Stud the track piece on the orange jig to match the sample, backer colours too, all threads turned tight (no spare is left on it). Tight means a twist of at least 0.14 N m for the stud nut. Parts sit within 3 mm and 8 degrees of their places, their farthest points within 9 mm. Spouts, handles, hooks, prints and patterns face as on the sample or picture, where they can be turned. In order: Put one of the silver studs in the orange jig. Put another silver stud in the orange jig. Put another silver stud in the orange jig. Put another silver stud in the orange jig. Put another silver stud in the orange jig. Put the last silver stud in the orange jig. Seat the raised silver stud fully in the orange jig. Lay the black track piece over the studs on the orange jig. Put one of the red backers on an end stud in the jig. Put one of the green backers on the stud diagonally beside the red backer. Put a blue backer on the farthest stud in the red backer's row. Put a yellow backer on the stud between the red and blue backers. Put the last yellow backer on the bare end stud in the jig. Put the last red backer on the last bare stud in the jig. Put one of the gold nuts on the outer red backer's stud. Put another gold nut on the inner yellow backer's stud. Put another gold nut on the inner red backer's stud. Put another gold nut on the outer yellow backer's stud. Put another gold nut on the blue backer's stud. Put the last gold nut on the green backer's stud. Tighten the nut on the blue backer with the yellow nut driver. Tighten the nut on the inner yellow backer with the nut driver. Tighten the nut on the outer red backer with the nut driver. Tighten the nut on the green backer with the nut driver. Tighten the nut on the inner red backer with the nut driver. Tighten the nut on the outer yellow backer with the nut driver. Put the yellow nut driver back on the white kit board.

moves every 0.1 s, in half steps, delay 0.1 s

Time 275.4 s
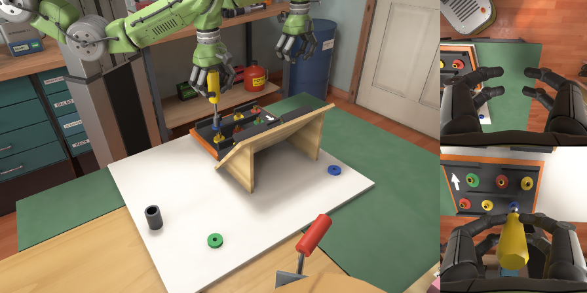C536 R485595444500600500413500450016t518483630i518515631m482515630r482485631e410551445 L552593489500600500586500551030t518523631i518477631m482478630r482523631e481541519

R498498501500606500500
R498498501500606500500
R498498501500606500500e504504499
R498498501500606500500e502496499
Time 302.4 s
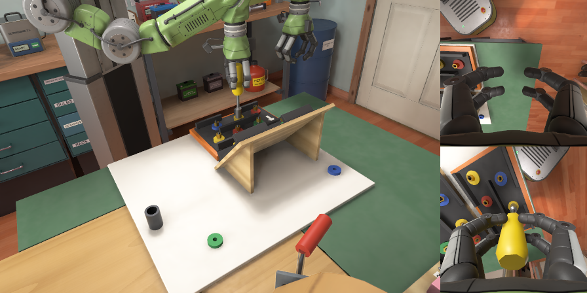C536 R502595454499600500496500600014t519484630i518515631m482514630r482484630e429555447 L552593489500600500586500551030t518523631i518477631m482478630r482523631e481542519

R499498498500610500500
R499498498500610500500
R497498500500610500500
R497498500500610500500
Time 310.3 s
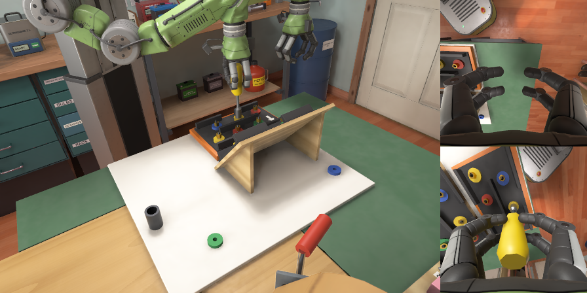C536 R502595454500600500489500599016t518484630i518515631m482516631r482484631e428555447 L552593489500600500586500551030t518523631i518477631m482478630r482523631e481541519

R497498500500606500500e503496500
R497498500500606500500e502494499 Le502504499
R497498500500608500500
R497498500500606500500
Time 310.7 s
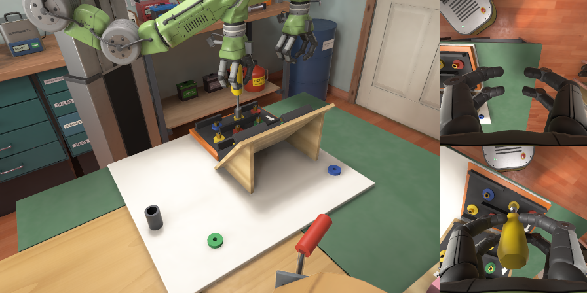C536 R502595454500600500562500579016t518484630i518515631m482516631r482484631e428555447 L552593489500600500586500551030t518523631i518477631m482478630r482523631e481542519

R498498501500606500500
R498498501500606500500
R497498500500606500500
R497498500500606500500
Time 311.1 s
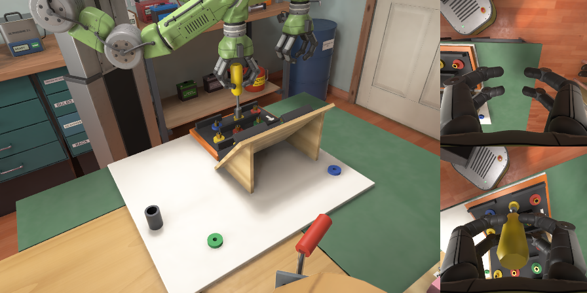C536 R502595454500600500599500513016t518484630i518515631m482516631r482484631e429558447 L552593489500600500586500551030t518523631i518477631m482478630r482523631e481542519

R497498500500604500500
R497498500500596500500
R497498500499584498500
R497498500499566498500
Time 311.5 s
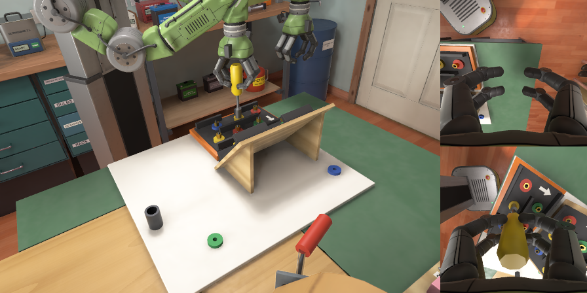C536 R502595454500600500583500444016t518484630i518515631m482516631r482484631e430560448 L552593489500600500586500551030t518523631i518477631m482478630r482523631e481542519

R497498500500546500500
R497498500500524500500
hold
hold
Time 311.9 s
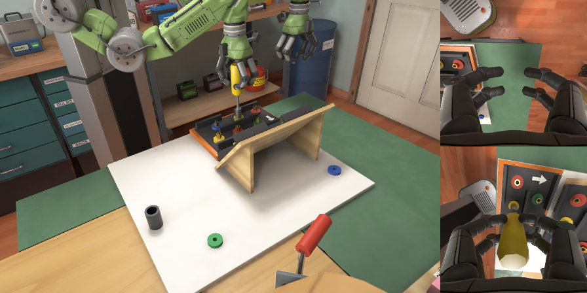C536 R502595454500600499564500423016t518484630i518515631m482516631r482484631e430560448 L552593489500600500586500551030t518523631i518477631m482478630r482523631e481542519

R497498500500498500500t500509495i500484490m500484491r500516491
R497496500t500503498i500494497m500494497r500506497
R497496500500496500500t500499500i500501500m500501500r500499500
R497498500500492500500t500498500
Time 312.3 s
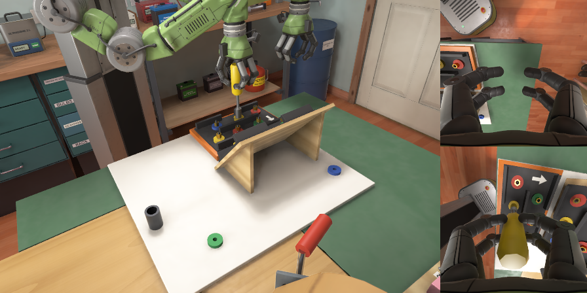C536 R502595454500600499565500424016t518484630i518515631m482515631r482484631e430560448 L552593489500600500586500551030t518523631i518477631m482478630r482523631e481542519

R497498500500482500500t500498500i500503500m500503500r500498500
R497498500502470499500t500497500i500503500m500503500r500497500
R497498500502446499500t500496500i500504500m500504500r500496500
R497500500500424500500t500497500i500504500m500504500r500496500
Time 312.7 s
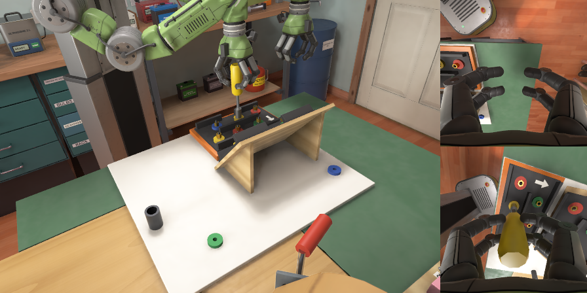C536 R502595454500600500577500436021t518481630i518518631m482518631r482482631e430560447 L552593489500600500586500551030t518523631i518477631m482478630r482523631e481542519

R497500500500404500500t500499500m500502500
R497500500500392500500i500501499
R498498501500386500500
R498498501500386500500r500500499
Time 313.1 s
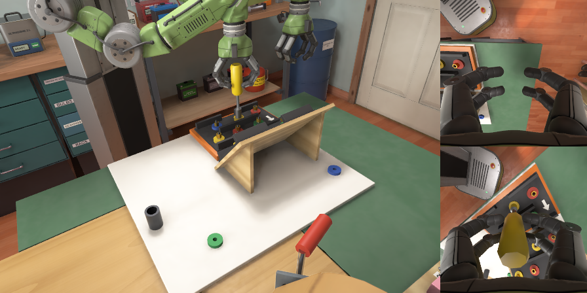C536 R502595454500600500600500502026t518479630i518521631m482521631r482479631e429558447 L552593489500600500586500551030t518523631i518477631m482478630r482523631e481542519

R497498500500386500500
R497498500500386500500
R497500500500386500500
R499500498502386499500
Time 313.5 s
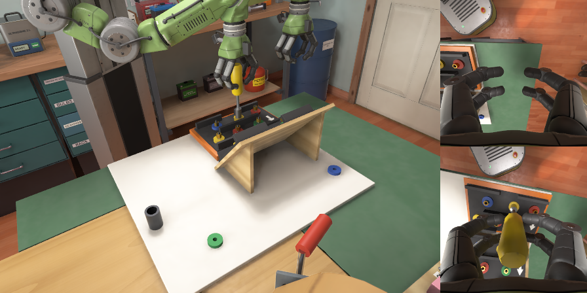C536 R502595454500600500566500575026t518479630i518521631m482521631r482479630e428554447 L552593489500600500586500551030t518523631i518477631m482478630r482523631e481542519

R497500500502386499500
R497498500500386500500
R497498500500386500500
R497498500500386500500
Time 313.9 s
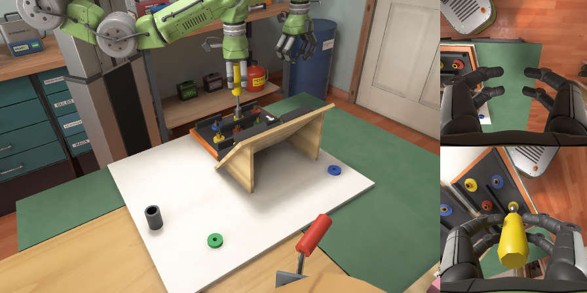C536 R502595454500600500489500599026t518479630i518521631m482521631r482479630e427551447 L552593489500600500586500551030t518523631i518477631m482478630r482523631e481542519

R497498500500386500500
R498498501500386497500
R498498501502386499500
R497498500500386500500
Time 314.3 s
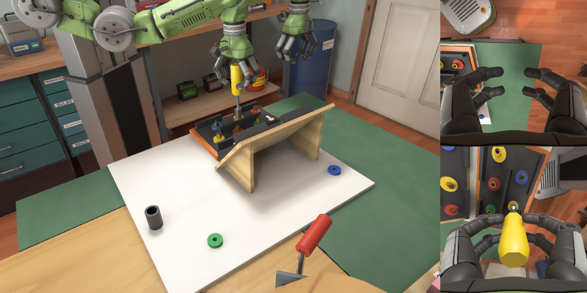C536 R502595454500600500420500559026t518479630i518521631m482521631r482479630e426547447 L552593489500600500586500551030t518523631i518477631m482478630r482523631e481542519

R497498500500386500500
R497500500502386499500
R497498500502386499500
R497498500500386497500e500494500
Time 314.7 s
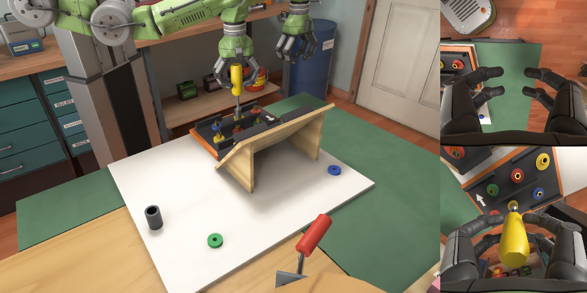C536 R502595454500600501402500481026t518479630i518521631m482521631r482479630e426543447 L552593489500600500586500551030t518523631i518477631m482478630r482523631e481542519

R497498500499386498500e500504500
R497500500499386498500
R498498501500392500500
R498500501500400500500
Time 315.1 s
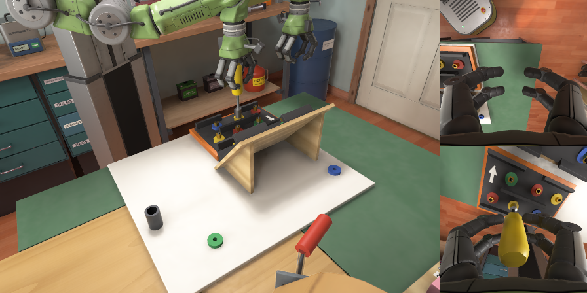C536 R502595454500600500448500415026t518479630i518521631m482521631r482479630e425542447 L552593489500600500586500551030t518523631i518477631m482478630r482523631e481542519

R497500500500422500500
R497498500502444499500
R499498498502470499500
R499498498500490500500
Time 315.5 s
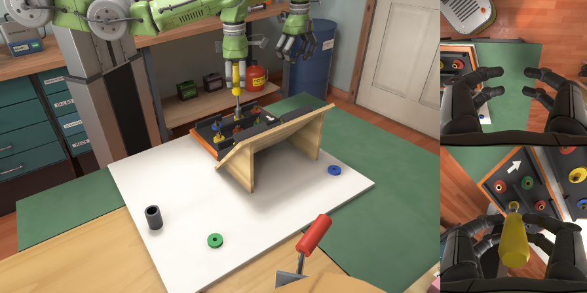C536 R502595454500600500497500400026t518479630i518521631m482521631r482479630e425539447 L552593489500600500586500551030t518523631i518477631m482478630r482523631e481542519

R497500500
hold
Rt500503500i500497500m500497499r500502500
Rt500505500i500495500m500494499r500508500
R497500500r500507500
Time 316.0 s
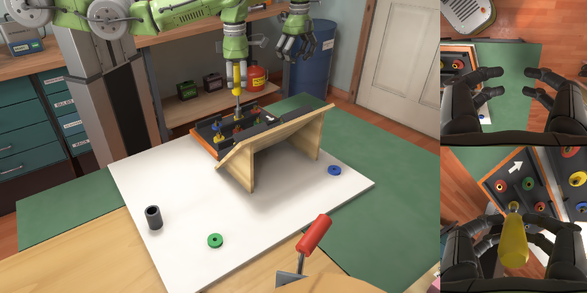C536 R502595454500600500498500400025t518480630i518520631m482520631r482479630e425539447 L552593489500600500586500551030t518523631i518477631m482478630r482523631e481542519

Rt500503500i500495500m500495500
R497500500500502500500t500498500i500495500m500498500e503510500 Le502498499
R497500500500512500500t500503497i500492496m500493496r500508496e503516500 Le502496499
R497500500500524500500t500509494i500485491m500485491r500516491
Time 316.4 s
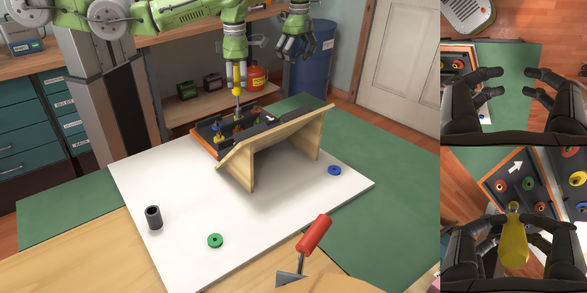C536 R502595454500600500498500400017t518483631i518516631m482516631r482484631e425540447 L552593489500600500586500551030t518523631i518477631m482478630r482523631e481542519

R498500501500546500500t500514492i500479485m500479486r500523485
R498500501500568500500
R497500500500588500500
R497500500500602500500e503508500
